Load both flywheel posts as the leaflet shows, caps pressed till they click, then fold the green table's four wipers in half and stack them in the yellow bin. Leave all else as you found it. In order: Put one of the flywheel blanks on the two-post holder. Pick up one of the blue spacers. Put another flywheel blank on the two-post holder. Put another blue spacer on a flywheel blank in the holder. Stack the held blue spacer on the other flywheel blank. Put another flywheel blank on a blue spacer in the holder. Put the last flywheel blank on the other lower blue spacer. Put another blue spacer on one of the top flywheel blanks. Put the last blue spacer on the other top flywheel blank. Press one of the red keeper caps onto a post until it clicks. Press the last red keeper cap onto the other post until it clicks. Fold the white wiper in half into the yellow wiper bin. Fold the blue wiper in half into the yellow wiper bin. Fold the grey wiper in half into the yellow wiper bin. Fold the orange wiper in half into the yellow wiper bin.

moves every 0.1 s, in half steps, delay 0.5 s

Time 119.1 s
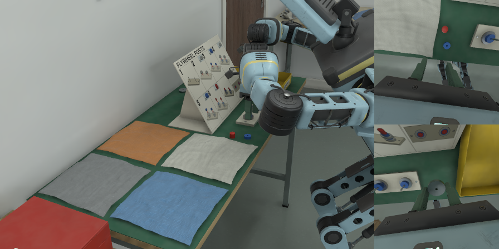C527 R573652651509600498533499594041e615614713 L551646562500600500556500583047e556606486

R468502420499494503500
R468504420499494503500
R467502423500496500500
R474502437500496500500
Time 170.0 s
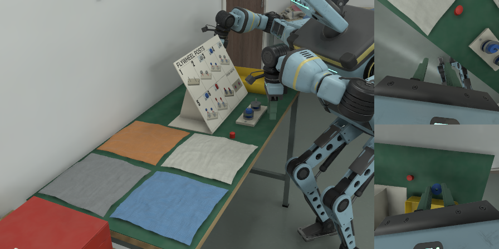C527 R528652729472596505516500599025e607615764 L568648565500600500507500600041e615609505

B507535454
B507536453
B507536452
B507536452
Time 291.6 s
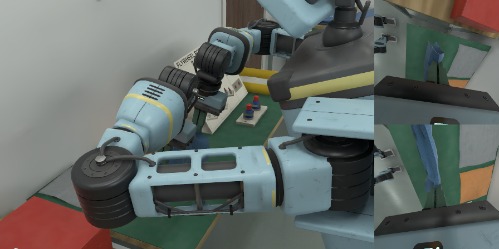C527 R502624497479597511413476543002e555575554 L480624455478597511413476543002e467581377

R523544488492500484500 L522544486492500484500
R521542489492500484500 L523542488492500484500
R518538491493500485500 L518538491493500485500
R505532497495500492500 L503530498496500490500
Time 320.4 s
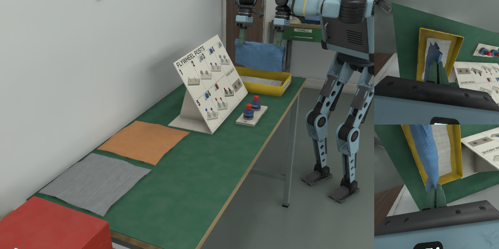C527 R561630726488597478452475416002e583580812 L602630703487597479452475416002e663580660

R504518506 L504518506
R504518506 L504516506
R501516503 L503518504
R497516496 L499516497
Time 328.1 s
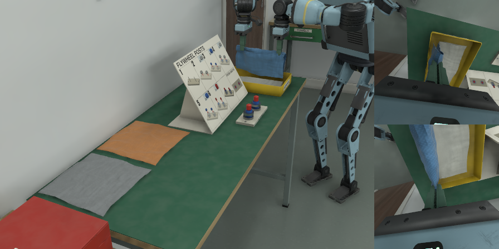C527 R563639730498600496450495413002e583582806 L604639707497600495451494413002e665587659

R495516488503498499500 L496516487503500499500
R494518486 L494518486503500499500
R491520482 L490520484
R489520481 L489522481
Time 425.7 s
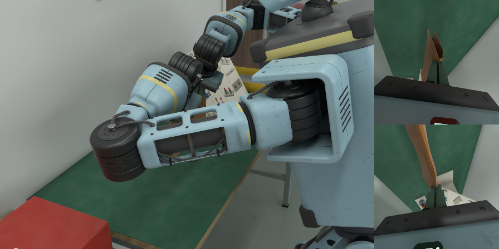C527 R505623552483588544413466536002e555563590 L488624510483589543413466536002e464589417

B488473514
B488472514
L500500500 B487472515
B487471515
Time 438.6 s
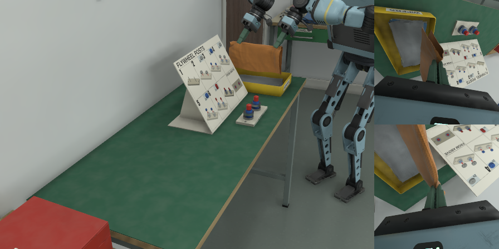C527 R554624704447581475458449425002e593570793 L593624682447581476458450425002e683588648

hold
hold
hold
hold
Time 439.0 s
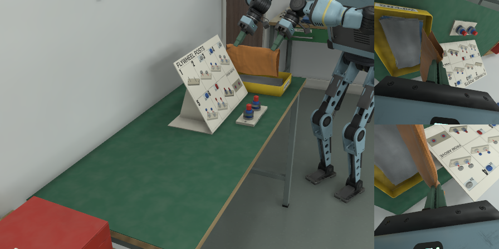C527 R550625701447580473460448425002e594571790 L591625680447580473460448424002e682588649

hold
hold
hold
hold
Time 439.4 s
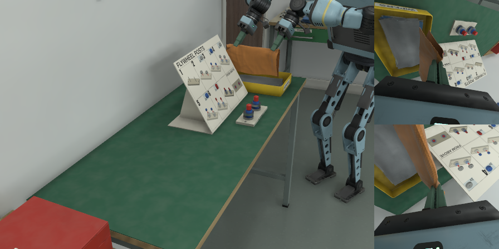C527 R550625701447580473460448425002e594571790 L590626680447580473460448424002e682588649

hold
hold
hold
hold
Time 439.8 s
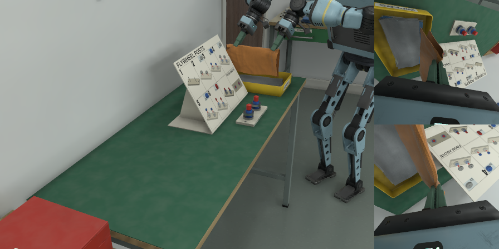C527 R550625701447580473460448425002e594571790 L590626680447580473460448424002e682588649

hold
hold
hold
R499506497 L497506496
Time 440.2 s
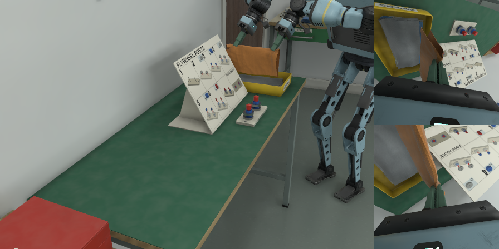C527 R550625701447580473460448425002e594571790 L590626680447580473460448424002e682588649

R497514494 L497514494497500501500
R494524490499500502500 L496522491
R493528487 L493526487
R494530486 L492530485
R494530486498500499500 L494530486
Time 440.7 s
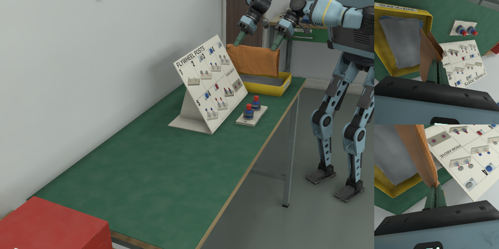C527 R550625701447580473460448425002e594571790 L590626680447580473460448424002e682588649

R496524491 L497526492
R499520497 L499520497
R503516504 L501516503
R503516508 L503516508
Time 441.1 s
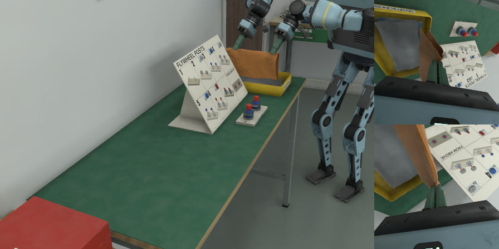C527 R549630699446580472460447425002e594573788 L589630678446580472460447425002e682590650

R505514512503500499500 L507514513501500498500
R509514514 L508514515
R508516515503500499500 L508516515503500499500
R507518517503500499500 L510518516
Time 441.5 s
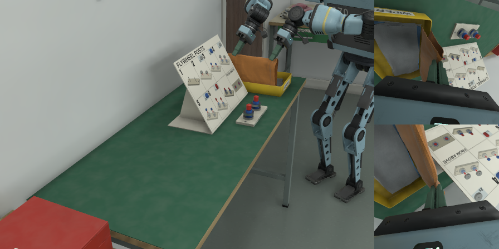C527 R548636697447580472460447425002e595577785 L588636676446580472460447425002e683593650

R507518517 L510518516503500499500
R510518516503500499500 L510520516
R510520516e497500510 L509520518503500499500
R509520518503500499500 L509520518
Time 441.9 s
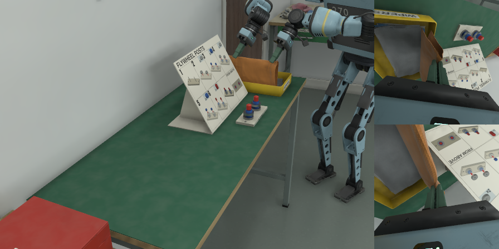C527 R550639700447580473460448425002e594578787 L590639678447580472460448425002e683595650

R509520518 L509520518503500499500
R509520518503500499500 L509520518
R509520518 L509520518501500498500
R509520518502500496500 L510520516502500496500
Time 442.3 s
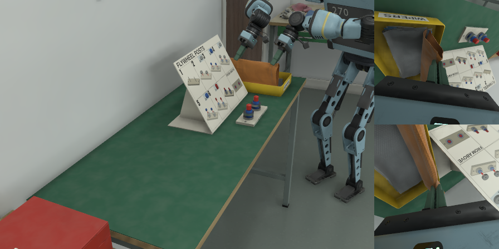C527 R552643703447581474460450424002e594580790 L592643682447581474460449424002e683597651

R509520518504500497500 L510520516504500497500
R510520516 L509520518
R510520516503500499500 L509518518503500499500
R509518518 L509518518
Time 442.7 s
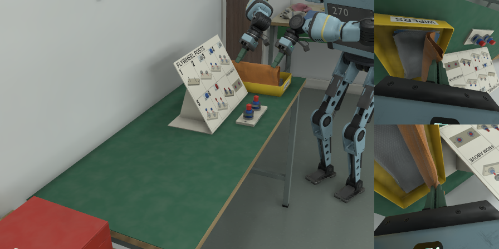C527 R554647707448582476459451423002e593580793 L594647686448582475459451423002e683600652

R509518518503500499500 L510520516503500499500
R509520518 L510520516503500499500
R510520516503500499500 L510520516503500499500
R510520516504500497500 L509520518503500499500
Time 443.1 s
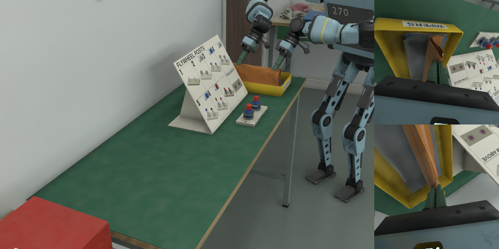C527 R556652711449583477459453422002e593582795 L596652690449583477458453422002e683603653

R507520517 L509520518503500499500
R507518517503500499500 L509518518504500497500e499504506
R508516515 L508516515
R509514514501500498500 L507514513
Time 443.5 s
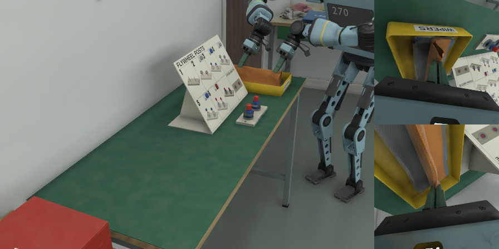C527 R558655715450584479458455421002e592584798 L598656693450584478458455421002e683605655

R507516513 L507516513503500499500
R505512512503500499500 L507512513
R503510511 L506510510
R503506508 L503506506
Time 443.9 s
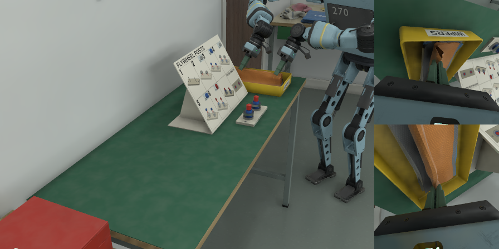C527 R560660719451585481457457420002e592586800 L600660698451585481457457420002e683608656

R503504504 L501502503
hold
hold
hold
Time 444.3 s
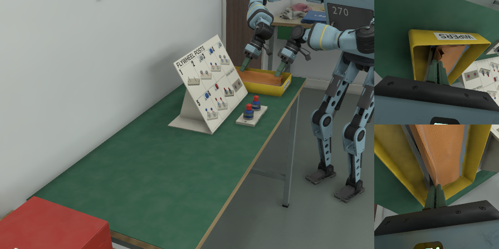C527 R562663722451585482457458420002e592587802 L601663700451585482457458420002e684609657

hold
R501502503 L502502501501500498500
L503504504
R502506505 L502508505500498500500
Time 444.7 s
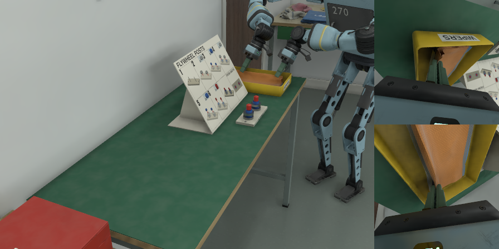C527 R562664723451586482457459420002e592587802 L602664701451585482457458420002e684610658

R503508506501498498500 L503508508500498500500
R502508505 L503508506
R500504504 L502506505
R501504503
hold
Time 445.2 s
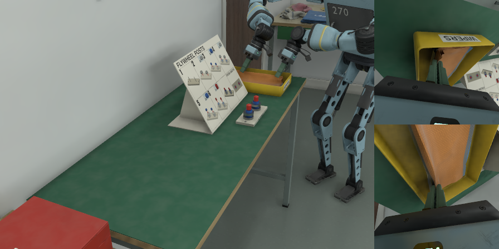C527 R562665723451586482457459420002e592587803 L602665702452586482457459420002e684610658

R500500500 L502500501
hold
hold
hold
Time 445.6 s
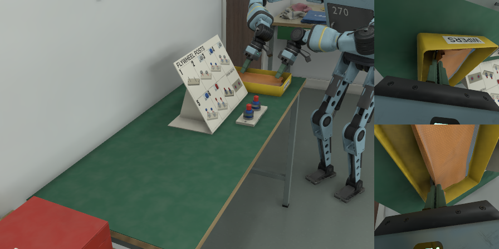C527 R563666724452586482457459419002e592588803 L603666703452586482457459419002e683611659

R500500500500500500518 L500500500502500501518
hold
hold
hold
hold
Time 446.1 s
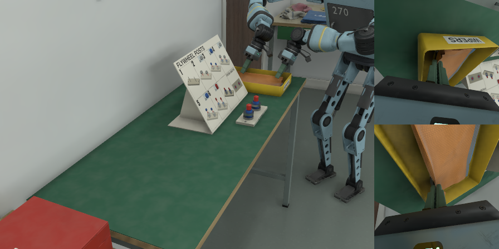C527 R563666724452586482457459419002e592588803 L603666703452586482457459419002e683611659

hold
R500498500
R500494500502500501500 L500494500501500498500
R499488502503500499500 L500488500
R502482501504500497500e497480496 L500480500504500497500
R501476503505500498500 L501476503505500496500
R502472501505500498500 L501472503505500498500
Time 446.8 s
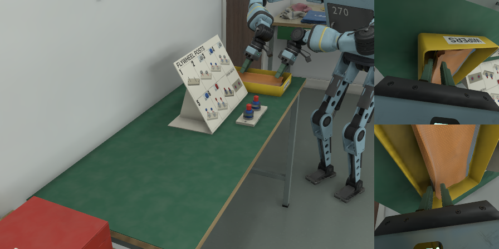C527 R563666724452586482457459419020e592588804 L603666703452586482458460419020e684611658

R504472502506500497500 L501472503505500498500
R504466502506502497500 L503468499506500497500
R506462501506502497500 L504462497506502497500
R509454500506502497500 L505454494506502497500
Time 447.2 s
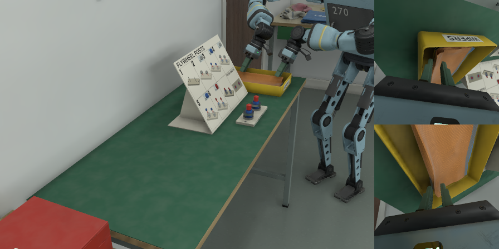C527 R563664725453587484457461419020e592586803 L603664703453587484457461418020e683610658

R512450499508504497500 L507450495507504495500
R513448497508506497500 L510448494507504495500
R513450500507504495500 L508450493506504497500
R509458500506504497500 L507460495506504497500
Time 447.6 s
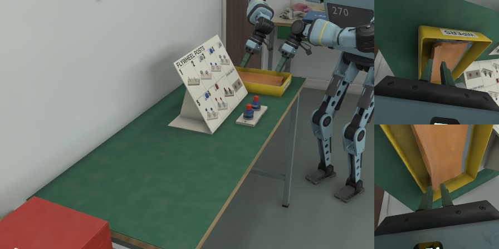C527 R563657725455588488456466417020e592582803 L603657704455588487456466417020e683607656

R506470501505502498500e502478492 L505470498
R504486500e501484494 L503484499503500499500
hold
hold
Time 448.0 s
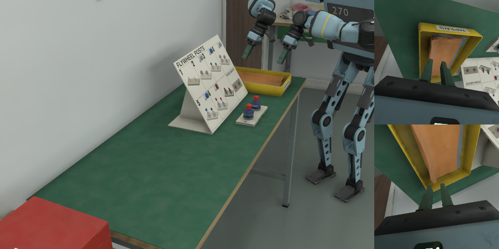C527 R565648725456590493453470417020e592576801 L605648703457590492453471417020e684602653

L498500499
hold
hold
L500500500
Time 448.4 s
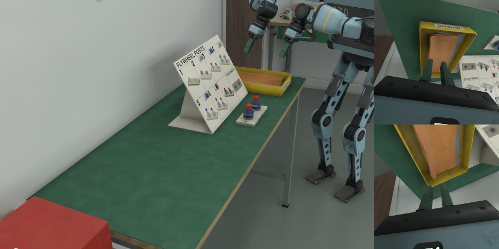C527 R567640725458591497451475416020e592571800 L606640702459591497451475417020e684599651

hold
R503500499500502500503 L503500499500502500503
R516496499500504500500 L514496494500504500500
R535494498500506500504 L530492491500506500506
R554488496497510501500 L549488485498510499500
R570486496497512501504 L562486480497512501504
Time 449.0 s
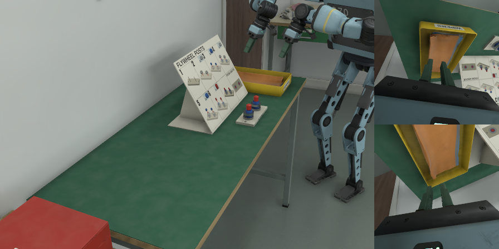C527 R567640725458591497451475416020e592571800 L606640702459591497451475416020e684600651

R577484495499512502500 L566486478499512502500
R579486496499514502504 L566486478499514502504
R579486496497514501500 L566486478497514501500
R579486496497514501504e509488464 L565486479498514499504
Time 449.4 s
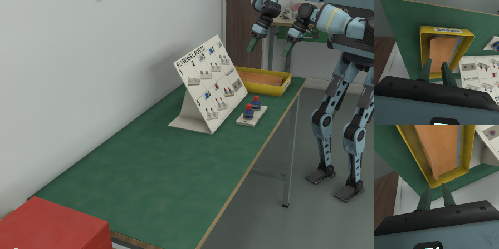C527 R573639724458591499448475418026e592571799 L611639700459591498448475418026e687599648

R579486496499514502500 L565484479500514500500
R578486493499512502504 L565484479499512502504
R580486494498512499500 L566486478497512501500
R577486495498512499500 L562486480497514501500e562480471
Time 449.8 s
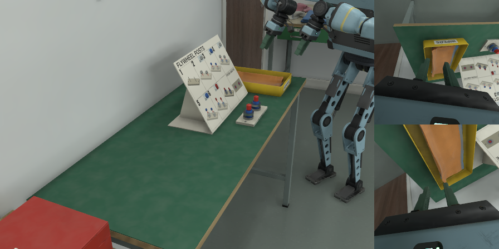C527 R590635723457590501440473425034e593570794 L625635695457590501440473424034e698599639

R561490495499510502500e518480457 L549488485500512500500
R543492495499508502500e518466464 L535492489500508500500
R523496499e512476481 L519496494
R507498499501502498503 L505498498500500500503
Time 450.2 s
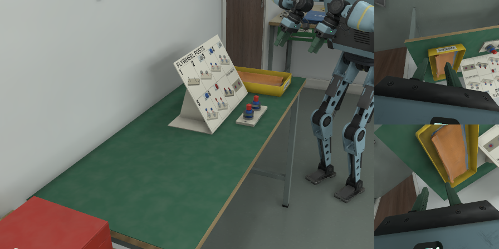C527 R607632722457590505433471431042e595568786 L640632691457590505433472431042e711597631

hold
R497502501500500500500
R500500500
hold
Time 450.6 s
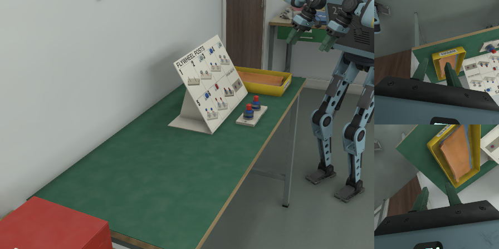C527 R619630721456590507429470437042e599564777 L650630687456590507428470437042e722593626

hold
hold
hold
hold
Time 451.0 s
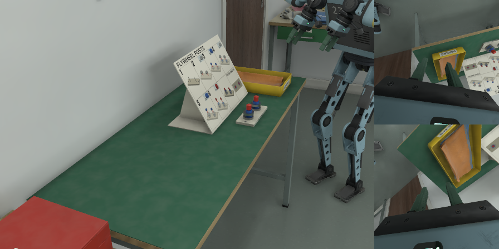C527 R620630721457590507428471437045e599563776 L650630687457590507429471436045e723593625

hold
hold
hold
hold
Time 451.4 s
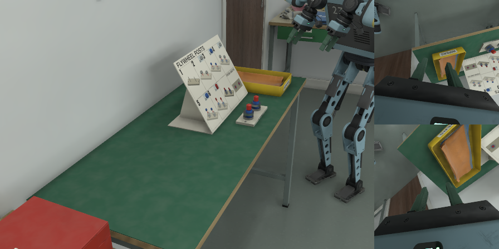C527 R620630721457590507428471437045e599563776 L650630687457590507429471436045e723593625

hold
hold
hold
hold
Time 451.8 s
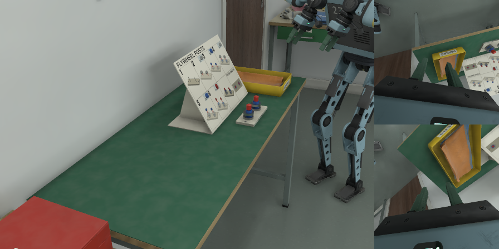C527 R620630721457590507428471437045e599563776 L650629687457590507429471436045e723593625

done
